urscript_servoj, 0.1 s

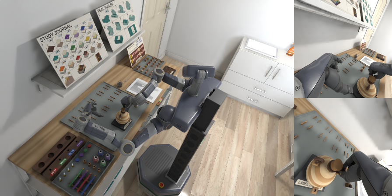R joints -30 98 -92 68 60 -104 90, 411 194 137, 3 -18 -98, 100 -1 3, 0, tips 14 40 124, 17 50 125, 6 44 67, -10 42 59, -22 40 54. L joints 71 79 -50 53 122 -101 -13, 475 409 246, -17 -76 -63, -93 33 -14, 59, tips 15 3 124, 15 -97 126, 6 -44 74, -10 -41 66, -21 -40 59. Torso joints 472. Base. Camera -193 1053 1321, 33 -63 -70, -80 -58 15
servoj([-0.5180, 1.7149, -1.6060, 1.1847, 1.0463, -1.8157, 1.5627]) # right
rq_move(255) # right
set_thumb([0.014, 0.040, 0.124]) # right
set_index([0.017, 0.050, 0.125]) # right
set_middle([0.006, 0.044, 0.067]) # right
set_ring([-0.010, 0.042, 0.059]) # right
set_little([-0.022, 0.040, 0.054]) # right
servoj([1.2325, 1.3820, -0.8720, 0.9188, 2.1326, -1.7569, -0.2202]) # left
rq_move(98) # left
set_thumb([0.015, 0.003, 0.124]) # left
set_index([0.015, -0.097, 0.126]) # left
set_middle([0.006, -0.044, 0.074]) # left
set_ring([-0.010, -0.041, 0.066]) # left
set_little([-0.021, -0.040, 0.059]) # left
set_torso([0.472])
set_base([0.000, 0.000, 0.0000])

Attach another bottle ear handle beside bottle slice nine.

servoj([-0.5199, 1.6881, -1.6188, 1.1805, 1.0356, -1.7980, 1.5700]) # right
rq_move(254) # right
set_thumb([0.016, 0.046, 0.122]) # right
set_index([0.018, 0.045, 0.123]) # right
set_middle([0.006, 0.045, 0.067]) # right
set_little([-0.022, 0.041, 0.053]) # right
servoj([1.2265, 1.3846, -0.8732, 0.9055, 2.1317, -1.7590, -0.2254]) # left
set_thumb([0.015, 0.004, 0.125]) # left
set_ring([-0.010, -0.040, 0.065]) # left
set_base([0.000, 0.000, -0.0002])
